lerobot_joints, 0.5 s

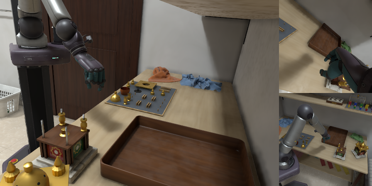R joints 1 33 15 109 53 8 -76, 548 155 189, 1 -1 -100, 83 56 1, 19, tips 15 23 124, 15 71 126, 6 43 74, -10 40 66, -21 39 59. Torso joints 735. Camera 1263 -113 472, -77 52 -37, 53 84 8
{"j1.pos": 1.0, "j2.pos": 32.7, "j3.pos": 15.2, "j4.pos": 108.9, "j5.pos": 53.1, "j6.pos": 7.6, "j7.pos": -75.7, "grip.pos": 20, "thumb_x.pos": 15.2, "thumb_y.pos": 22.7, "thumb_z.pos": 124.4, "index_x.pos": 15.3, "index_y.pos": 70.7, "index_z.pos": 125.7, "middle_x.pos": 6.2, "middle_y.pos": 43.1, "middle_z.pos": 73.6, "ring_x.pos": -9.8, "ring_y.pos": 40.4, "ring_z.pos": 65.5, "little_x.pos": -21.2, "little_y.pos": 38.8, "little_z.pos": 59.5, "t1.pos": 735.2}

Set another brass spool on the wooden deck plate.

{"j1.pos": -3.2, "j2.pos": 38.5, "j3.pos": 30.5, "j4.pos": 114.0, "j5.pos": 55.3, "j6.pos": -8.8, "j7.pos": -76.6, "grip.pos": 20, "thumb_x.pos": 15.3, "thumb_y.pos": 22.3, "thumb_z.pos": 124.5, "index_x.pos": 15.2, "index_y.pos": 70.7, "index_z.pos": 125.6, "middle_x.pos": 6.2, "middle_y.pos": 43.1, "middle_z.pos": 74.6, "ring_x.pos": -9.9, "ring_y.pos": 40.4, "ring_z.pos": 65.6, "little_x.pos": -21.4, "little_y.pos": 39.5, "little_z.pos": 58.7, "t1.pos": 734.9}
